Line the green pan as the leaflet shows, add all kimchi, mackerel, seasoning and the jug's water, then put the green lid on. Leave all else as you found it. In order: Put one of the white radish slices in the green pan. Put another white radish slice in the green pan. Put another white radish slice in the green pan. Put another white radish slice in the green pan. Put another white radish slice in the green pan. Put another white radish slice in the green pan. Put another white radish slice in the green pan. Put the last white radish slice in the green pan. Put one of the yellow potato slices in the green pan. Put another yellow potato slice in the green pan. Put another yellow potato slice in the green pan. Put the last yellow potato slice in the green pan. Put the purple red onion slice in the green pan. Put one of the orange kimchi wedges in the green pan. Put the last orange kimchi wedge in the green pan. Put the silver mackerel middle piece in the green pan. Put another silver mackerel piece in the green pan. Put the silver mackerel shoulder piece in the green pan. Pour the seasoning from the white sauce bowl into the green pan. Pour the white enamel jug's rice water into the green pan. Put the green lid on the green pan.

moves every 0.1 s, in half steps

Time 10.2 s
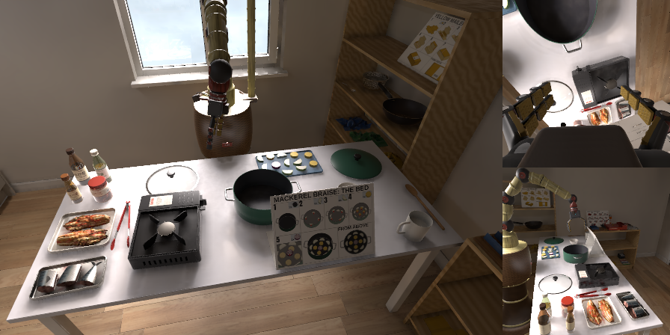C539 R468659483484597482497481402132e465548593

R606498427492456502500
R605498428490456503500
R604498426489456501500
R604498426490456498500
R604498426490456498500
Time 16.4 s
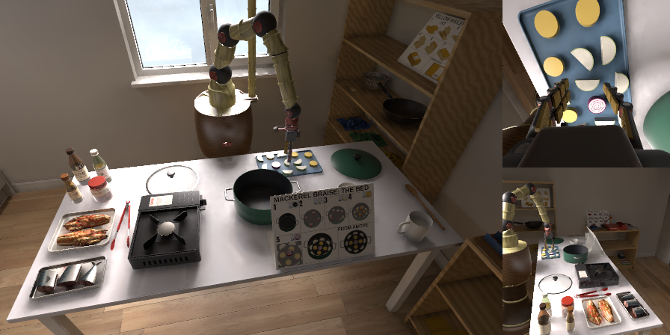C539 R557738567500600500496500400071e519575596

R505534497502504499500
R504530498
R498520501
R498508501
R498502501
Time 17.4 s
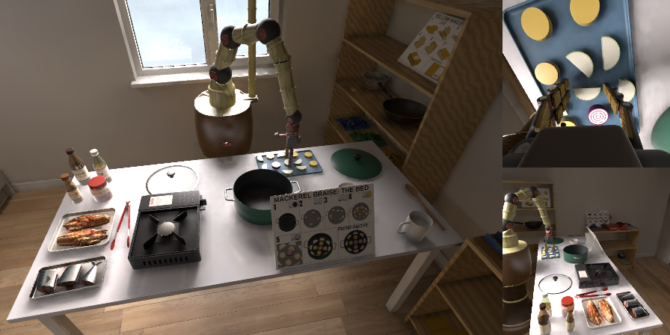C539 R558746567500600501494501400071e522581593

hold
hold
hold
hold
hold
hold
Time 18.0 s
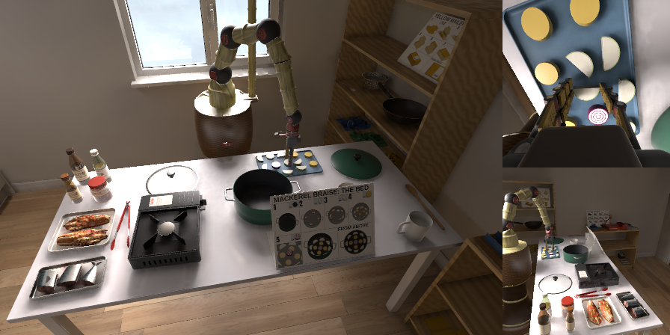C539 R558746567500600501494501400057e522581593

R498498501500500500497
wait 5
R496486500
R494470497497504499500
R486452487497512499500
R473440474500522500500
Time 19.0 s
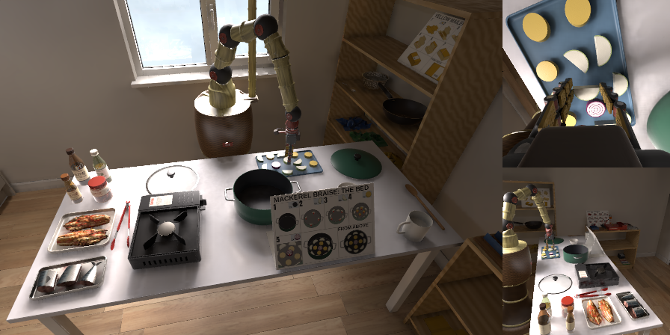C539 R556739565500600500488500401056e519577595

R456436455500536500500
R449436441500546500500
R442438436500552500500
R440440432500554500500
R437440431499554503500
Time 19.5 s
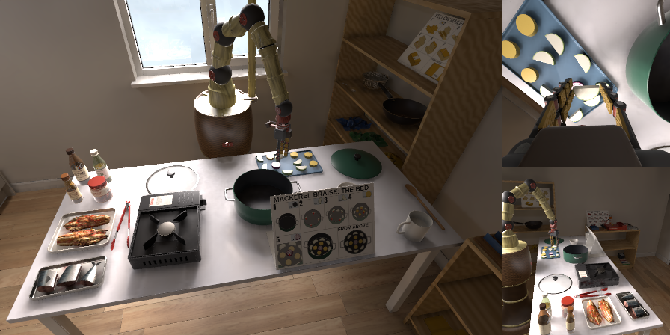C539 R542723548501600500446500416056e504567592

R437442431499554503500
R436452429499554503500
R435462426499554503500
R431476423500554500500
R430488421500554500500
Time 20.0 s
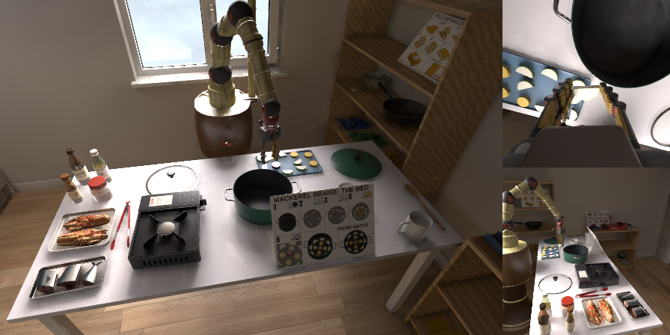C539 R524713528501600500412501453056e492563587

R432494425499550503500
R440496432499544503500
R455496451498534501500
R472498472498522501500
R486496487498510501500
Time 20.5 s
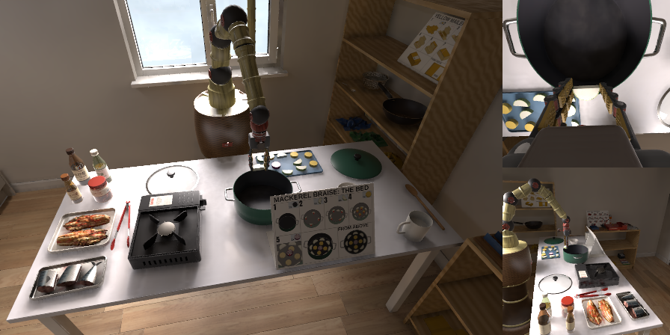C539 R512713514500600501402500482056e485565579

hold
R498496501498500501500
hold
hold
R499508503
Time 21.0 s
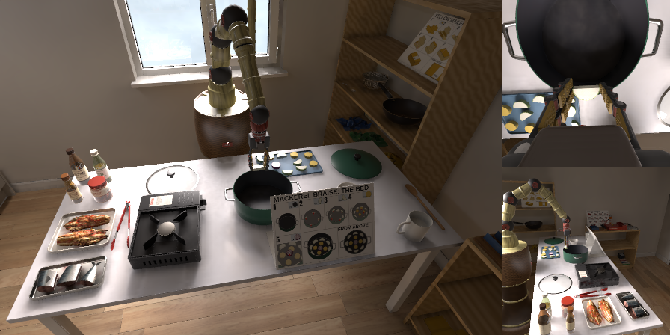C539 R512713514500600500401500484056e485565579

R502520504
R502542504
R501560502
R499576503
R498580501
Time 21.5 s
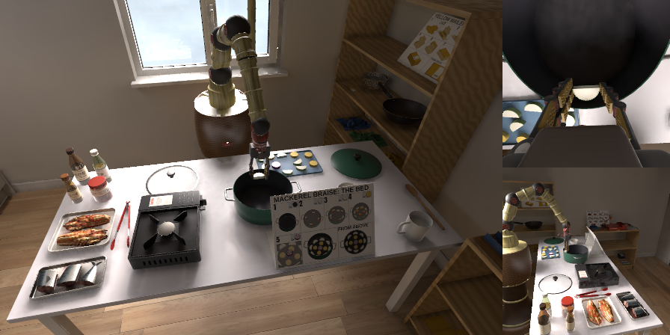C539 R513727514499600500401499484056e488573572

R497576504
R497568504
R497552504
R498536501
R498522501
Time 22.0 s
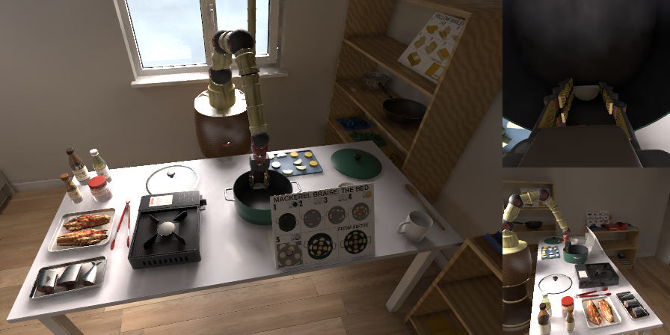C539 R513745514499600500401499484056e492585565

R497512504499500498507
R498502501
hold
R498496501500500500500
hold
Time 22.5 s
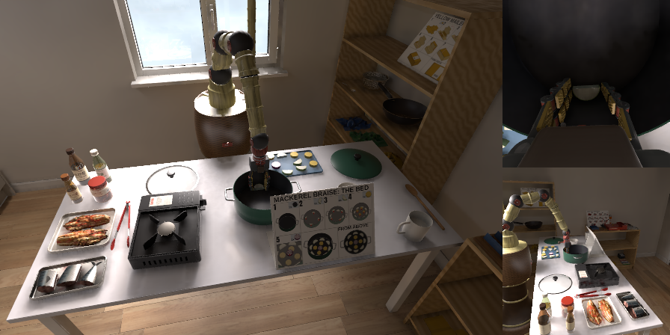C539 R513746514500600500401500484063e492586564

hold
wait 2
R498490501
R498478501
R498452501
R498426501
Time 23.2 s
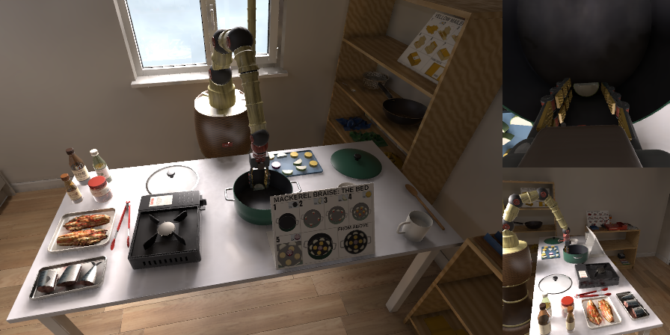C539 R513739514500600500401500484064e491583566

R499400503
R500390509500500500512
R509400527
R521424550503498501500
R535458576503496501500
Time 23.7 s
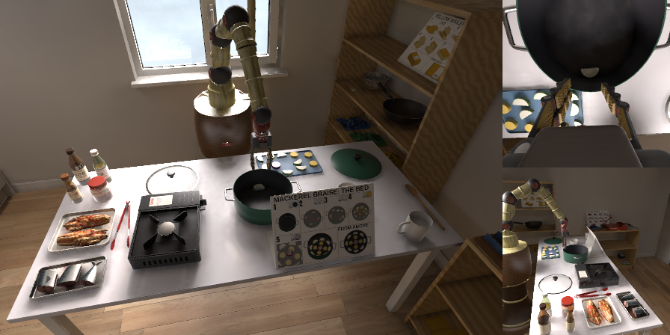C539 R515717520500600499401500483063e487566581

R543488595502496499500
R541520596502496499500
R533544582502494499500
R525570561502494499500
R518584543502496499500
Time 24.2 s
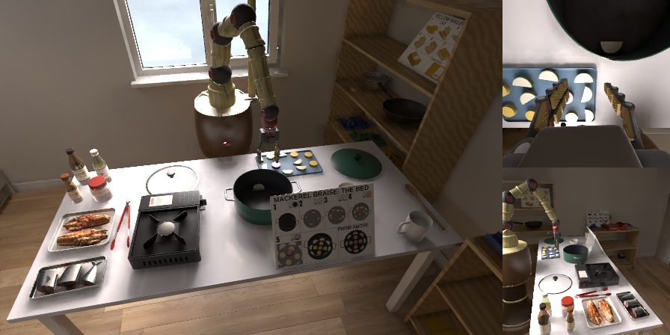C539 R526727542500600500402500478075e495566588

R510570528
R505544518499498498500
R500518509499498498500
R497504506
hold
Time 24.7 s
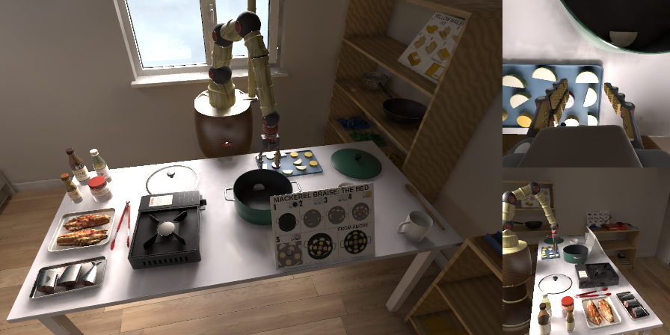C539 R527736545500600500403500477076e500572584

hold
R498504501
R496512502500502500500
R496522505500504500500
R496528505
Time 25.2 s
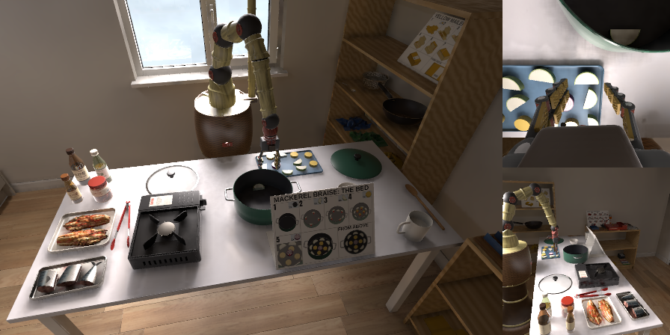C539 R527740545500600500402500479075e501575582

R496532505500502500500
R495530503
R496520502499502498500
R496510502
hold
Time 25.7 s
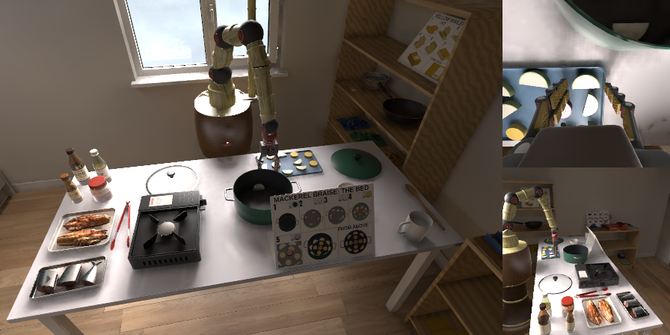C539 R526746546500600500402500480075e503580579

R499498503
R499496503500500500479
hold
hold
hold
hold
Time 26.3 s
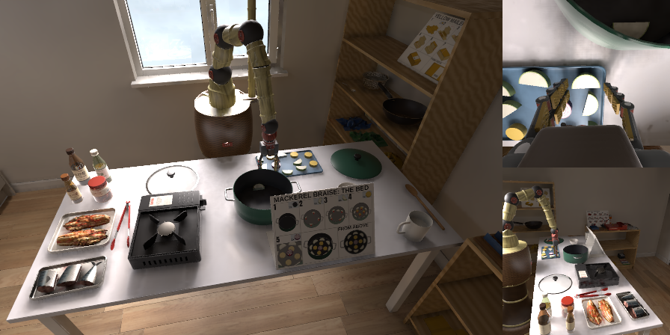C539 R526746546500600500402500480071e503580579

hold
hold
R498498501
hold
hold
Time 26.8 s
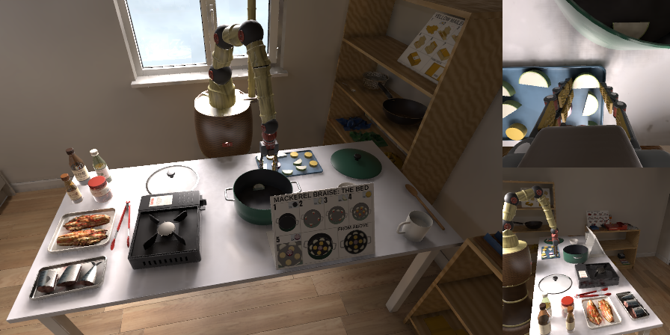C539 R526746546500600500402500480057e503580579

R498486501500500500497
R499470498
R499446494
R497426490
R495408482
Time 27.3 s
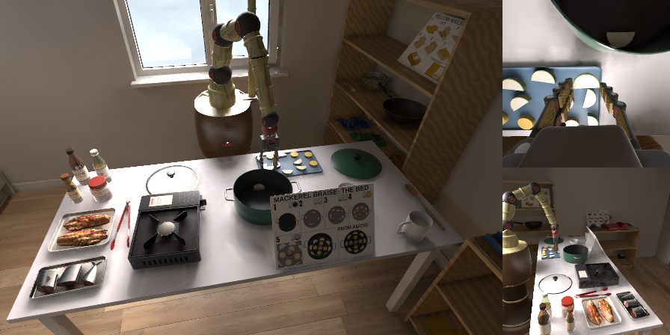C539 R526733544500600500402500480056e499573583

R495404473
R496410462501502502500
R495424451
R495446433
R493468416500502500500
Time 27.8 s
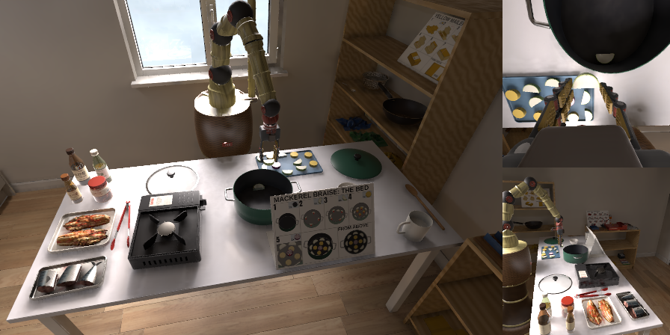C539 R525714530500600500402500481056e492563588

R491486404500502500500
R490494397
R491496396
R491496396498502501500
R490496397
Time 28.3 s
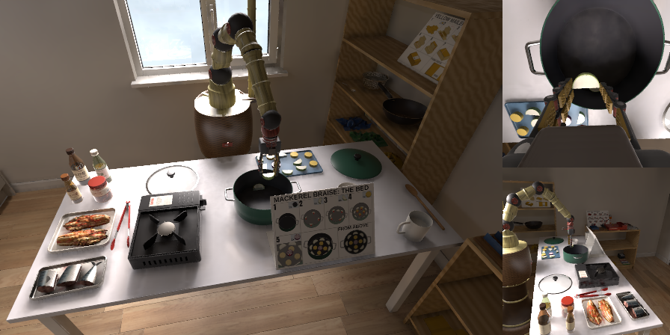C539 R523713502500600501402500482056e491572573

R489496396
R489496396497502499500
R491496396
R493496404
R493498416
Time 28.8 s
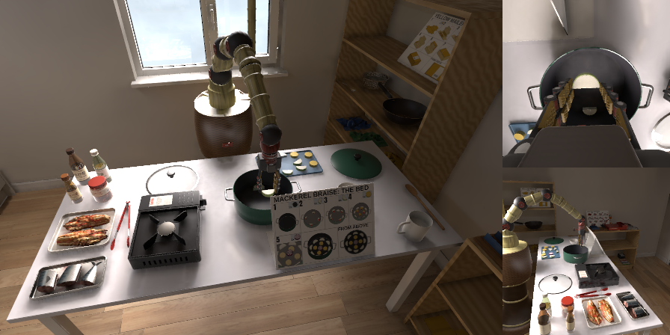C539 R521713474500600501401500483056e491585558

R493496438
R494496463
R497494486
R497496499
hold
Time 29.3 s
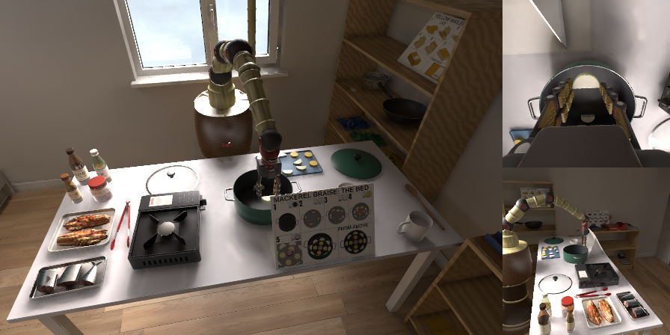C539 R521713466500600500401500483056e490591553

hold
hold
hold
R498506501500502500500
R498518501
R498540501
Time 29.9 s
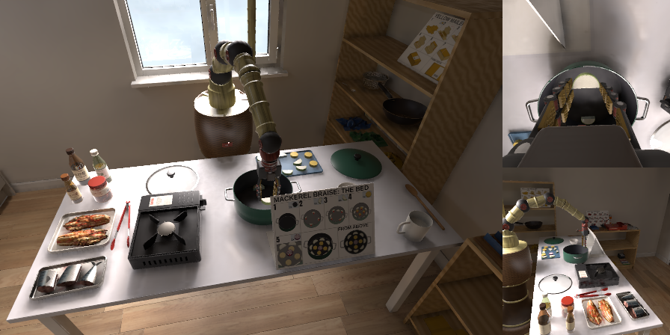C539 R521717466500600501401500484056e490592552

R497558499497500499500
R496574502
R496580502
R498574501
R498566501
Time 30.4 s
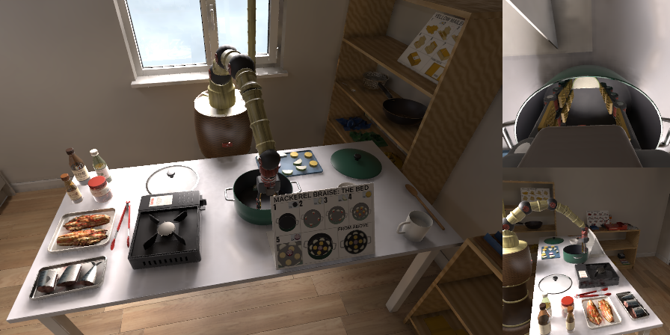C539 R521738466500600500401500484056e492604547

R497552504
R497538504
R499520503
R499510503500500500507
hold
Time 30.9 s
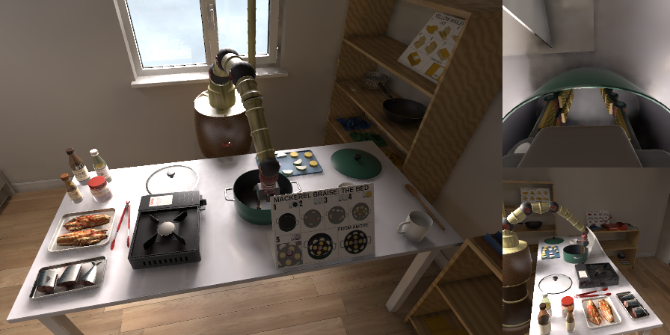C539 R521746466500600500401500484056e493611545

hold
hold
R496496502
hold
hold
hold
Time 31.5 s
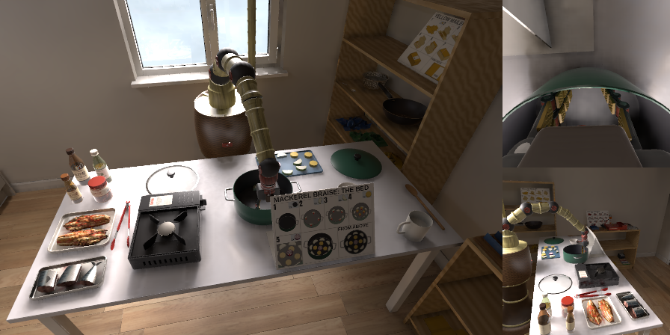C539 R521746466500600500401500484063e493611545

R498490501
R498478501
R499452503
R499426503
R498400505
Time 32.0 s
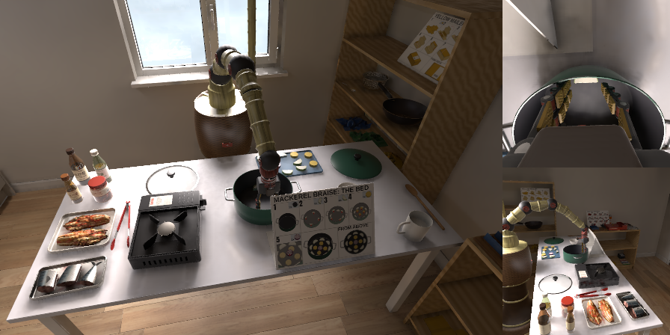C539 R521735466500600499401500484063e492605547

R500386509502498499512
R509398527502496499500
R521424550500492500500
R534456579501488502500
R543478601503484501500
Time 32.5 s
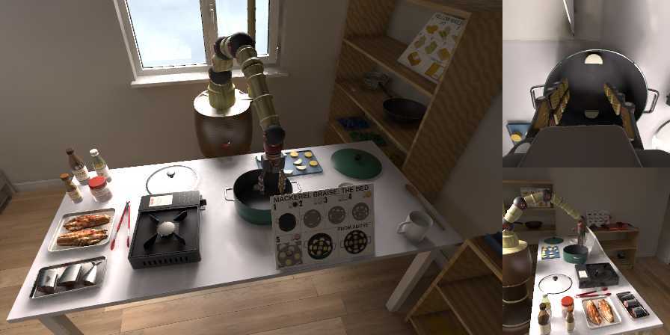C539 R525715476500600499402500479075e493586558

R547492613502482499500
R549496616502482499500
R550498618502482499500
R551498616502482499500
R551500616502482499500
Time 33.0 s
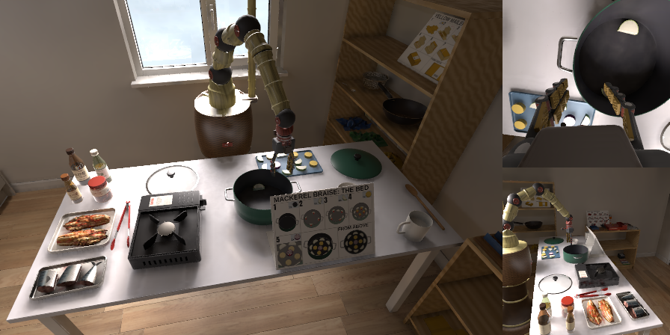C539 R541715510500600499408500461075e499574575

R551502616503482501500
R548512615503482501500
R549524612502482499500
R548536610502482499500
R547542608502482499500
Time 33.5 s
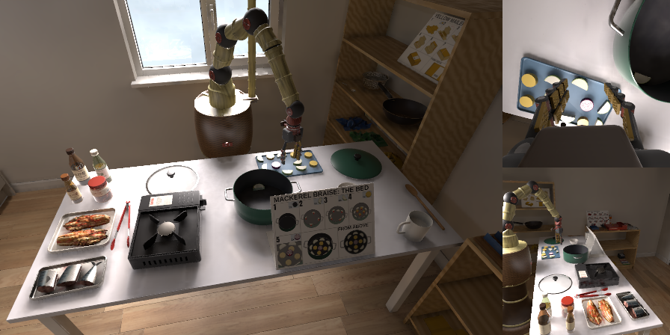C539 R555721540499600499416499446075e508570588

R545546609502482499500
R544548608504482498500
R543544601503482496500
R539540592501484497500
R529528568502490499500
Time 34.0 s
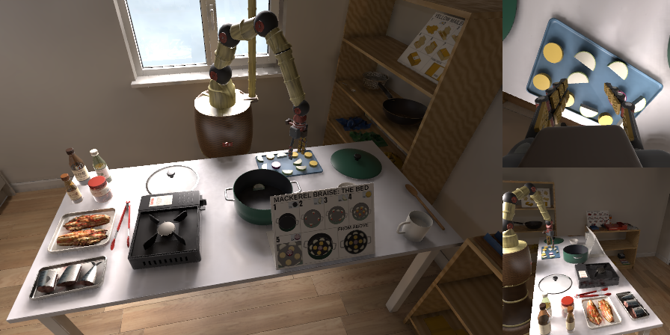C539 R567734567500600499425499433075e520575598

R518518543502494499500
R507506519501496497500
hold
R498496501
hold
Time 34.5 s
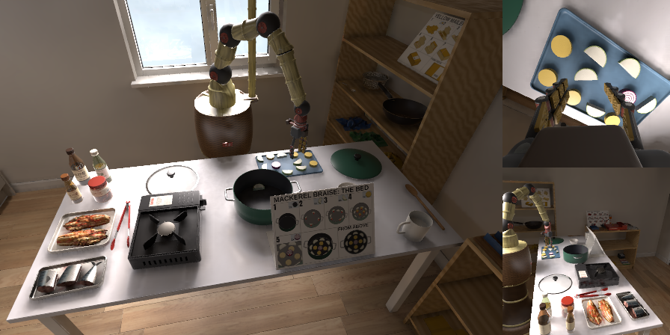C539 R568736571500600500427500432075e522576600

R500498500500500500496
R500504500
R500510500
R500520500
R502530499500498500500
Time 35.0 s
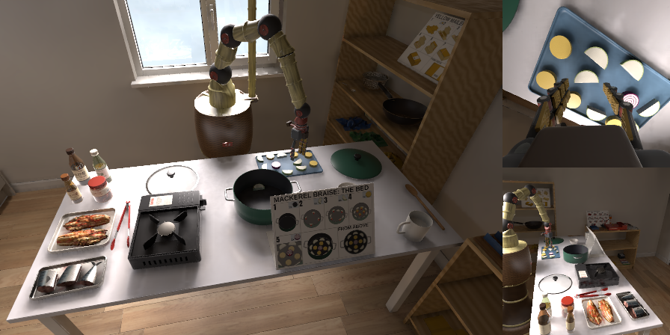C539 R569740570500600500427500432071e524578599

R501532497
R499528498
R496520502
R497510504
R499502503
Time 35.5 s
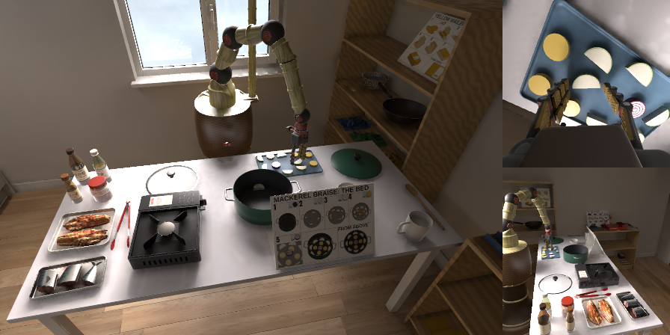C539 R569746570500600500428500431071e527584597

R498498501
hold
R498496501502500499483
hold
R498496501500500500500
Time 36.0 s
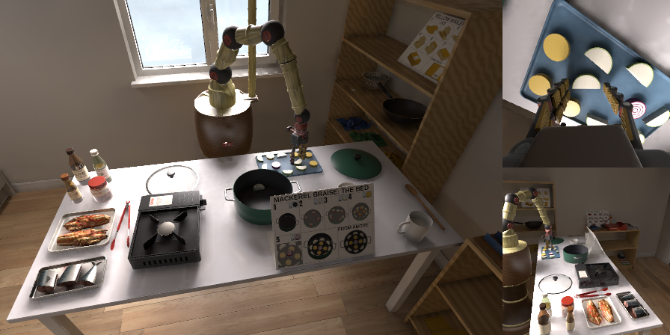C539 R569746570500600501428501431071e527584596

hold
hold
hold
hold
hold
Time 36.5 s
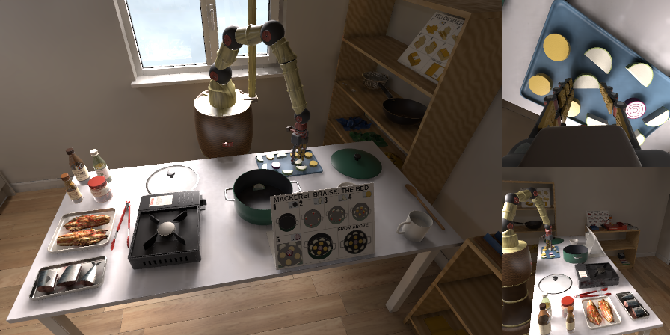C539 R569746570500600501428500431057e527584597

hold
R498498501500500500497
Re514498493
hold
hold
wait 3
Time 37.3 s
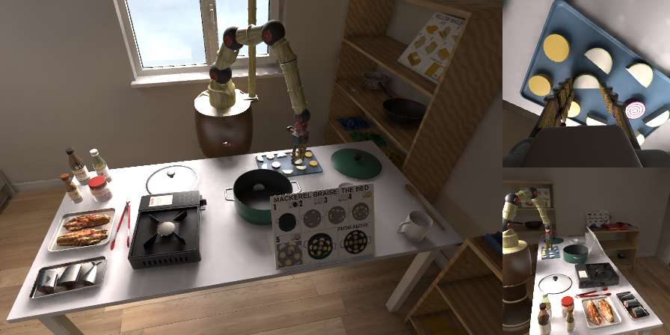C539 R569746570500600501428500431056e528584596

R496486502
R495472498499498498500
R489454483497492499500
R482442464498486501500
R477440442500478500500
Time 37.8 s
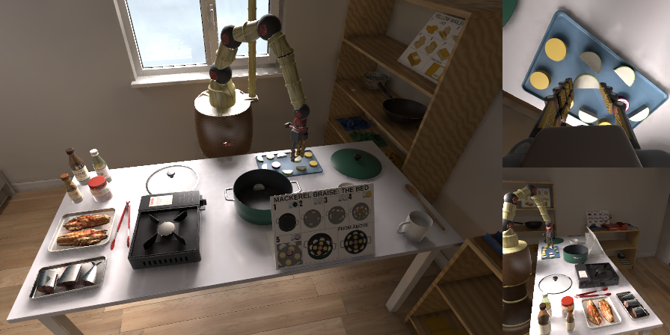C539 R567736564500600500433500425056e523578597

R470444425500470500500
R467446415500466500500
R466446412498466501500
R466448412498466501500
R466448412499466503500
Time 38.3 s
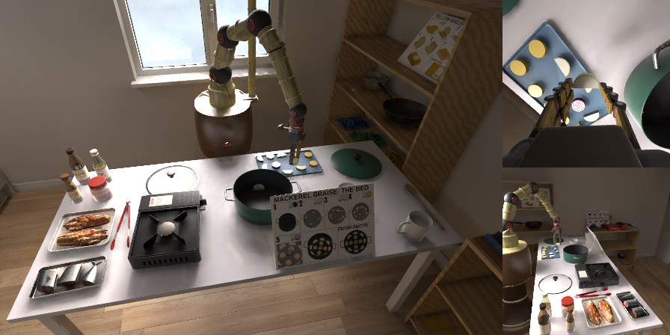C539 R558723541501600500460501408056e512572589

R466450412499464503500
R465454410498464501500
R464464408498466501500
R464474408498466501500
R463486407498466501500
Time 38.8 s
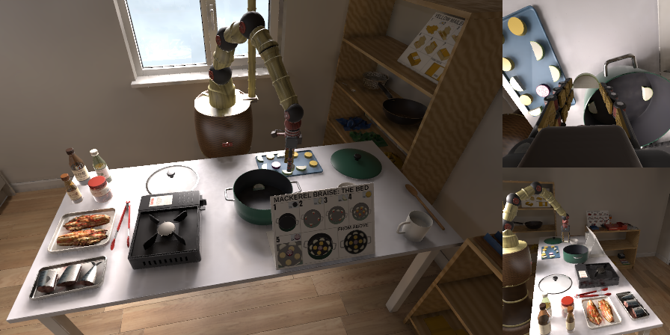C539 R549714516500600501492501400056e504572580

R463494407498468501500
R465496410498470501500
R468496422498472501500
R477496442497480499500
R484498465497488499500
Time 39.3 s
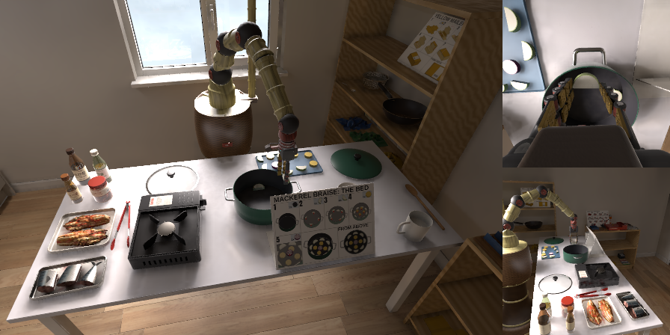C539 R541714496500600501516501401056e500579568

R493496486497494499500
hold
R499494503498500501500
hold
R498496501
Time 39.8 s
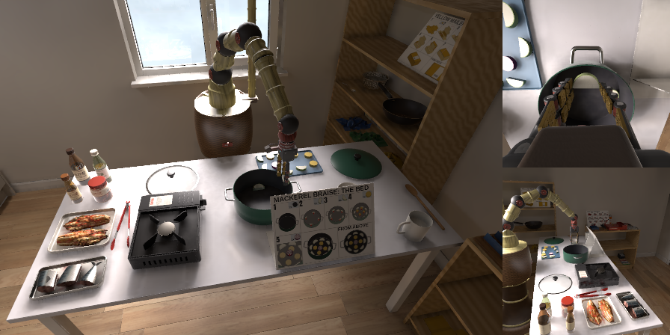C539 R541713494500600500519500402056e500579567

R496498502
R496506502
R499518503
R501540502
R501560502
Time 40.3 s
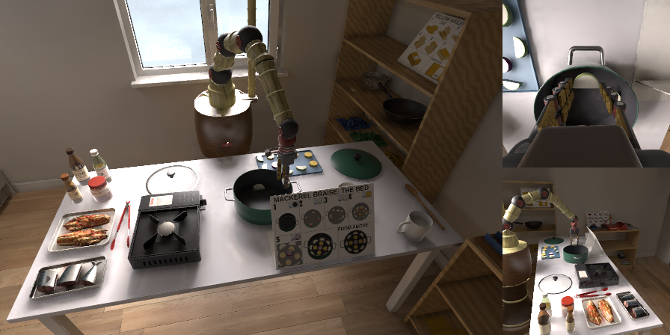C539 R541720494500600500518500402056e501582566

R498576505
R497580504
R497576504
R496566502
R497552504
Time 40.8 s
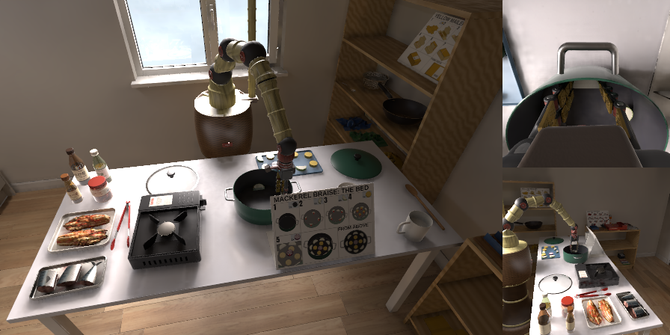C539 R541741494500600500518500402056e505595559

R498536501
R498520501
R499510503499500498507
R497504504
hold
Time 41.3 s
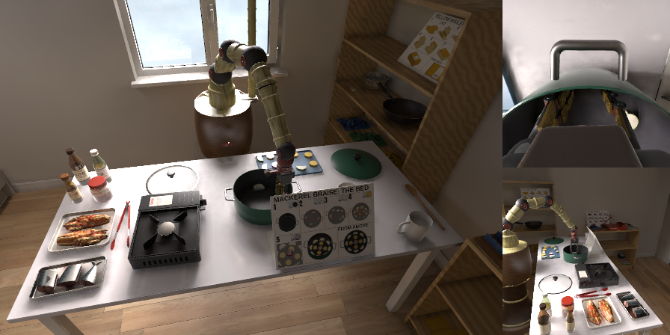C539 R541746494500600500518500402056e505599557

hold
R498496501
hold
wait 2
R498488501
R498476501
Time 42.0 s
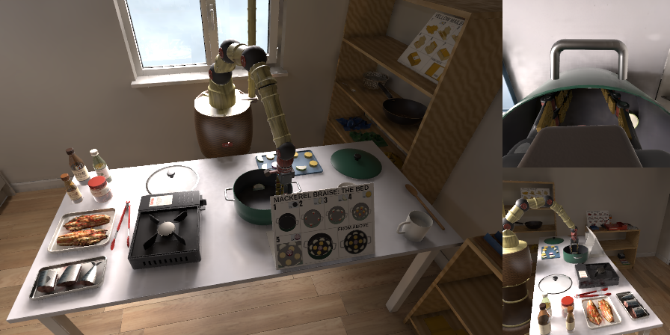C539 R541746494500600500518500402063e505599557

R498450501
R499426503
R499398503
R496388509501500502513
R491400527
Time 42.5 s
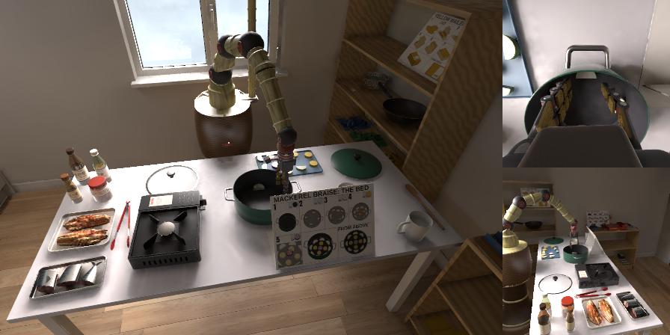C539 R541725495500600499518499402063e502585564

R486424552
R478454584503498501500
R471478605503496501500
R467494619
R466498621500496500500
